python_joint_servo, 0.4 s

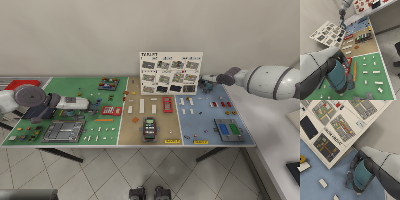R joints 88 62 -108 88 70 -26 21, 726 -413 11, 0 0 -100, 95 31 0, 8, tips 25 37 133, 26 77 135, 9 54 92. L joints 104 90 -119 126 99 -38 -39, 428 343 114, 0 0 -100, -45 90 0, 12, tips 24 -35 133, 26 -81 135, 9 -54 92. Torso joints 554. Base. Head 0 53. Camera 122 0 666, 60 0 -80, 0 -100 0
right.servo_j([1.543, 1.085, -1.878, 1.536, 1.228, -0.452, 0.368])
right.gripper.move(0.008)
right.move_thumb(0.025, 0.037, 0.133)
right.move_index(0.026, 0.077, 0.135)
right.move_middle(0.009, 0.054, 0.092)
left.servo_j([1.823, 1.565, -2.070, 2.201, 1.725, -0.667, -0.684])
left.gripper.move(0.012)
left.move_thumb(0.024, -0.035, 0.133)
left.move_index(0.026, -0.081, 0.135)
left.move_middle(0.009, -0.054, 0.092)
torso.move(0.554)
base.move(0.000, 0.000, 0.000)
head.move(0.001, 0.921)

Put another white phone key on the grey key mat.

right.servo_j([1.529, 1.080, -1.876, 1.528, 1.218, -0.441, 0.375])
right.gripper.move(0.001)
right.move_thumb(0.024, 0.041, 0.133)
right.move_index(0.027, 0.069, 0.135)
right.move_middle(0.009, 0.054, 0.093)
left.move_index(0.025, -0.081, 0.135)
